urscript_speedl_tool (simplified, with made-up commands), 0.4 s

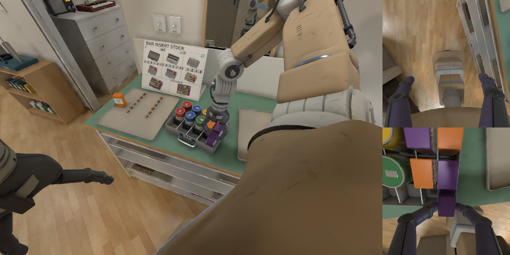R 95 516 414, -7 99 -12, 85 -1 -53, 29, tips 0 -23 146, 0 23 146. L -218 299 69, 0 100 0, 64 0 77, 126, tips 0 75 146, 0 -74 147. Base. Head -50 48. Camera 609, 0 75 67, 100 0 0

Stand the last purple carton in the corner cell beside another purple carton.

right: speedl(in_tool([0.000, 0.000, 0.016, -0.02, 0.01, -0.02]), a=5)
right: rq_move(198)
right: set_thumb([0.000, -0.023, 0.007])
right: set_index([0.000, 0.033, 0.008])
left: speedl(in_tool([0.000, 0.000, 0.000, 0.00, 0.00, 0.00]), a=5)
left: rq_move(0)
left: set_thumb([0.000, 0.000, 0.000])
left: set_index([0.000, 0.000, 0.000])
set_base([0.000, 0.000, 0.000])
set_head([0.00, 0.00])
